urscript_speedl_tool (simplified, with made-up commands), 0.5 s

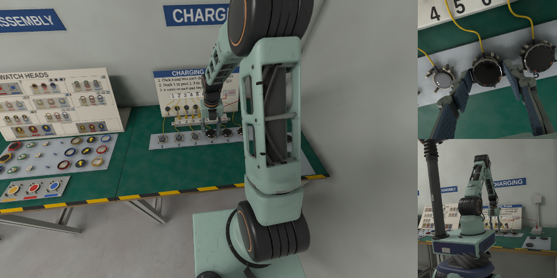R 11 601 511, 0 100 0, 99 0 11, 56. Base. Camera 651, 0 79 61, 100 0 0

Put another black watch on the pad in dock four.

speedl(in_tool([0.000, 0.001, 0.015, 0.00, 0.00, 0.00]), a=5)
rq_move(130)
set_base([0.000, 0.000, 0.000])
